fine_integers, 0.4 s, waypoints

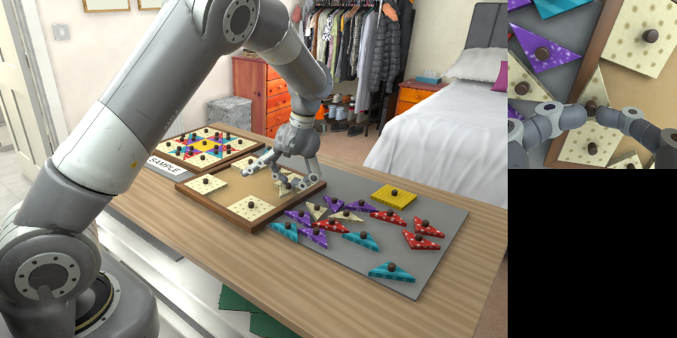R 645 23 75, -3 15 -99, -28 95 15, 8, tips 0 -18 158, 30 118 163, 0 13 160, -30 112 167. Base. Camera -46 -461 533, 67 59 -44, 66 -75 -1
64464,2338,7505,4389,-30878,-2337,780,0,-1782,15823,3034,11776,16311,0,1328,16002,-3034,11238,16711,0,0,0

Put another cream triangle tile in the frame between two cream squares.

64189,3901,7092,5178,-30643,-2435,396,0,-1636,15735,3034,11890,16241,0,1111,15861,-3034,11796,16236,1,0,5
